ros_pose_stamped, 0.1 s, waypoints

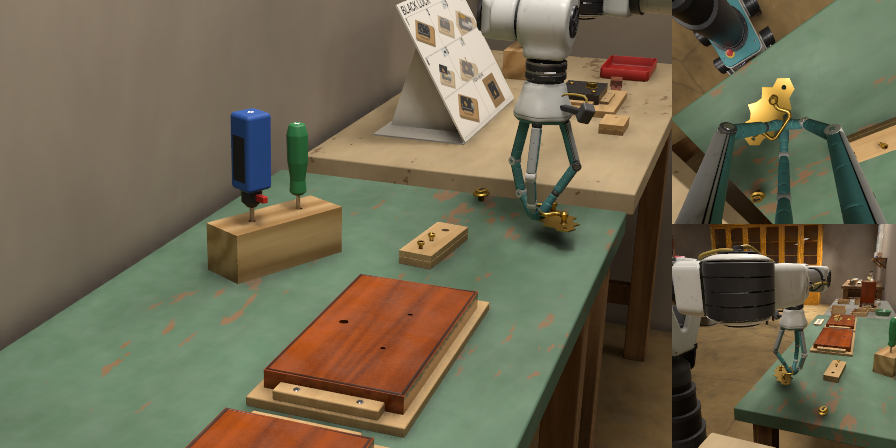R 393 103 882, 0 0 -100, 85 53 0, 0, tips 0 -7 198, 4 1 198, -4 2 199. Base. Camera -27 1679 1428, 41 -85 -33, -90 -43 1
pose: {position: {x: 0.3928, y: 0.1027, z: 0.8815}, orientation: {x: -0.483, y: -0.876, z: 0.000, w: 0.000}}
gripper: {position: 0.0000}
thumb: {thumb_x: 0.0000, thumb_y: -0.0069, thumb_z: 0.1982}
index: {index_x: 0.0038, index_y: 0.0013, index_z: 0.1983}
middle: {middle_x: -0.0036, middle_y: 0.0020, middle_z: 0.1989}
base: {forward: 0.0000, left: 0.0000, turn_left: 0.000}

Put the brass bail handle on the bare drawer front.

pose: {position: {x: 0.3922, y: 0.1058, z: 0.8884}, orientation: {x: -0.676, y: -0.737, z: 0.002, w: -0.001}}
gripper: {position: 0.0284}
thumb: {thumb_x: 0.0000, thumb_y: 0.0128, thumb_z: 0.1901}
index: {index_x: -0.0214, index_y: -0.0126, index_z: 0.1853}
middle: {middle_x: 0.0217, middle_y: -0.0125, middle_z: 0.1848}
